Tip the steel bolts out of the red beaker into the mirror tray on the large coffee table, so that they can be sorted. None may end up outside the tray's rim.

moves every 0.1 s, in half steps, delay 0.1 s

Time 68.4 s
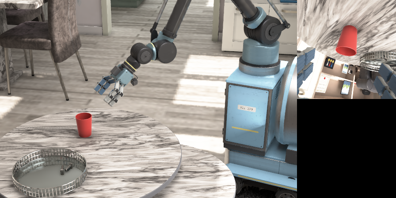C525 R448707700433567470541500409119

hold
hold
hold
hold
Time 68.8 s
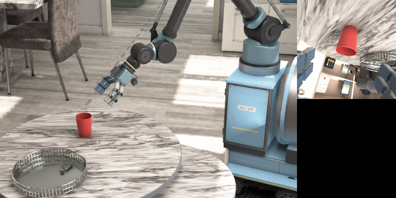C525 R448707700432567470541500409119

done
